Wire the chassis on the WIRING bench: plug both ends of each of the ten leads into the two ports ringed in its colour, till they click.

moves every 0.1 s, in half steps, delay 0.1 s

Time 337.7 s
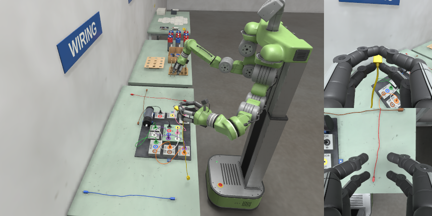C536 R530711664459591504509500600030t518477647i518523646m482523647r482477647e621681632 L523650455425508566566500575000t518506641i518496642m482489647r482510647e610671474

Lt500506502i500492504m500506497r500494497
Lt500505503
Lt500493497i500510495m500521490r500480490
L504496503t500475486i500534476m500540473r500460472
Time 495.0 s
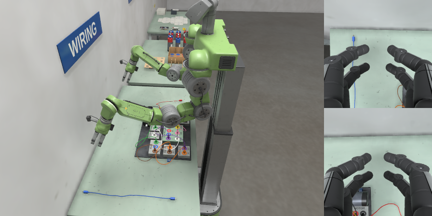C536 R434710631460591504509499600020t518482647i518518647m482518647r482482647e525679598 L418707464460591504510500600030t518523647i518477647m482477647r482523646e512679479

R514478537500458478500e450468540
R517478538503452474500
R524480537505450472500
R528484534509448471500
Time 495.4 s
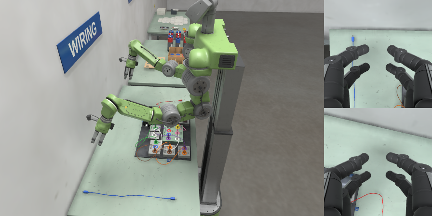C536 R437706638474596495481500598029t518477647i518522647m482522647r482478647e516673606 L418706465460591504510500600030t518523647i518477647m482477647r482523646e512679480

R533486532513448474500
R537490531515448474500
R541496530517448475500
R544500526518450477500e499492494 Le498502500
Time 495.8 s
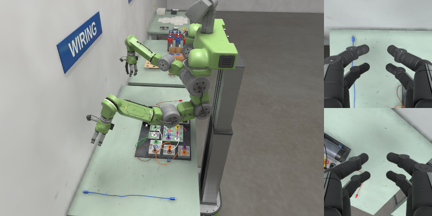C536 R444704645496600497445500583030t518477647i518523647m482523647r482477647e510665610 L418706465460591504510500600030t518523647i518477647m482477647r482523646e512679480

R550504526522450480500e511508486
R554508524524448482500e522530482 Le496502499
R559512523523448486500
R563514524523448488500
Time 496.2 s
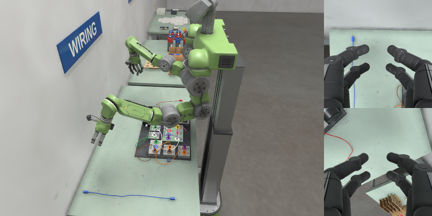C536 R454705652509599514417500556030t518477647i518523647m482523647r482477647e513668607 L418707465460591504510500600030t518523647i518477647m482477647r482523646e512680479

R567518524520452489500
R569522523518454493500
R573526524513456496500e568552472
R577528524511458498500
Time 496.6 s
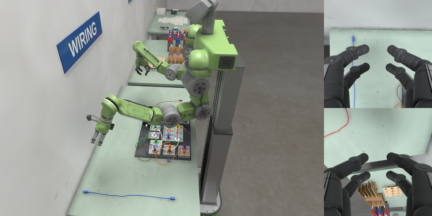C536 R468709657507595531403499523030t518477647i518523647m482523647r482477647e524683602 L418706464460591504510500600030t518523647i518477647m482477647r482523646e512680479

R581528523504458499500
R586534520500458500500
R590540519496458499500
R596546518491456496500
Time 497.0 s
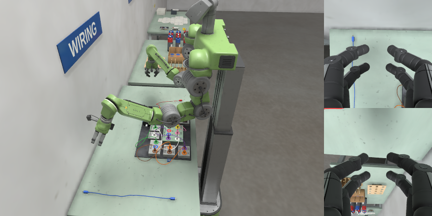C536 R485716662496593536400499492030t518477647i518523647m482523647r482477647e539692596 L418706464460591504510500600030t518523647i518477647m482477647r482523646e512679480

R599552516487456495500
R601556513485454493500
R602562509482452489500
R603564505476452485500
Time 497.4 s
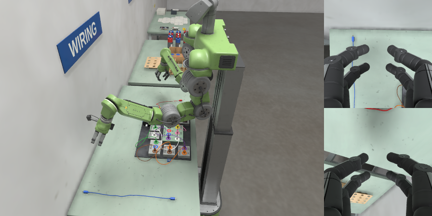C536 R505727665489596525408499460030t518477647i518523647m482523647r482477647e549698590 L418706464460591504510500600030t518523647i518477647m482477647r482523646e512679479

R593562501471454478500
R580556496470456474500
R566550496469460468500
R556544496468466462500
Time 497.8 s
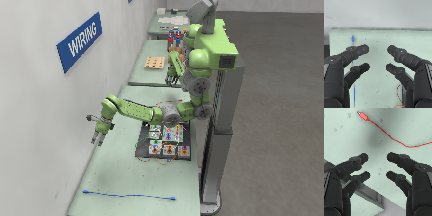C536 R525740665497600502427499432030t518477647i518523647m482523647r482477647e549699593 L418706464460591504510500600030t518523647i518477647m482477647r482523646e512679479

R544538494469468458500
R536534492471470458500
R532532492472472454500
R528530491474474453500
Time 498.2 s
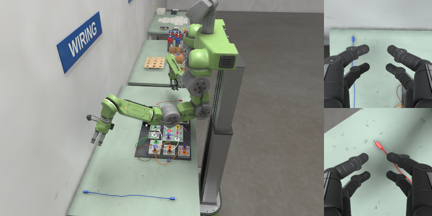C536 R536749663528594481446499416030t518477647i518523647m482523647r482477647e546696603 L418706465460591504510500600030t518523647i518477647m482477647r482523646e512679479

R522530490478476451500
R521532488478478451500
R517532485481478450500
R515532484483478448500
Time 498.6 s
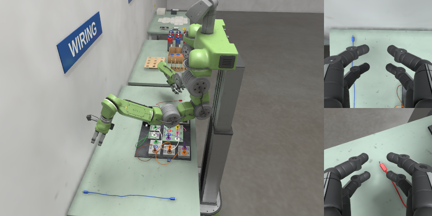C536 R542756661563573474462499408030t518477647i518523647m482523647r482477647e539695611 L418706465460591504510500600030t518523647i518477647m482477647r482523646e512679480

R515532484485478446500
R513532484487480451500e443494542
R510524488490484464500
R505512493496490479500
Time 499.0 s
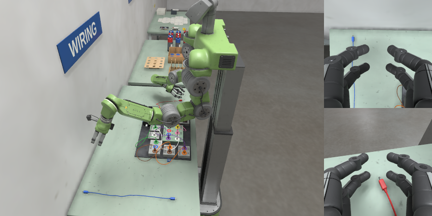C536 R546762658589540478476500403030t518477647i518523647m482523647r482477647e528696619 L418706465460591504510500600030t518523647i518477647m482477647r482523646e512679480

hold
R503500496
hold
hold
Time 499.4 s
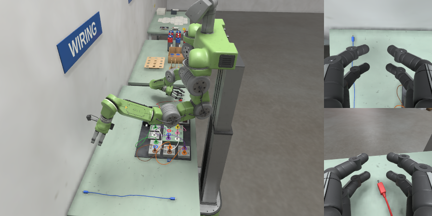C536 R546763657593531482481500402030t518477647i518523647m482523647r482477647e525696621 L418706465460591504510500600030t518523647i518477647m482477647r482523646e512679480

hold
hold
R500498498
hold
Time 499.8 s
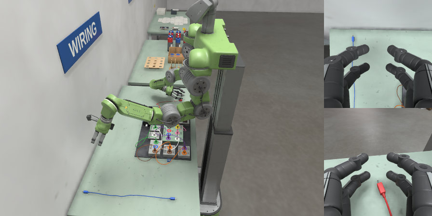C536 R546763657593531481481500402030t518477647i518523647m482523647r482477647e525696621 L418706465460591504510500600030t518523647i518477647m482477647r482523646e512679480

hold
hold
R493502495500488500500t500506500i500494500m500495500r500505500
R485504493500478500500
R483506491500472500500t500506500i500494500m500495500r500505500
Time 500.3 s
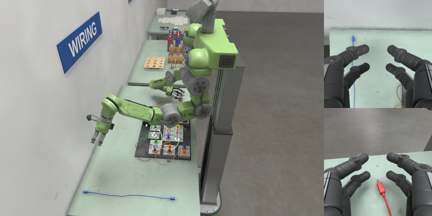C536 R545763657594531485484500401028t518478647i518522647m482522647r482478647e525696619 L418706465460591504510500600030t518523647i518477647m482477647r482523646e512679480

R481508490500472500500t500504498i500494498m500494498r500505498
R483514491500474498500t500512496i500483494m500483494r500516494
R487520494500478500500t500500501i500501500m500499500r500501500
R494526497500488500500t500497502i500504502r500497502
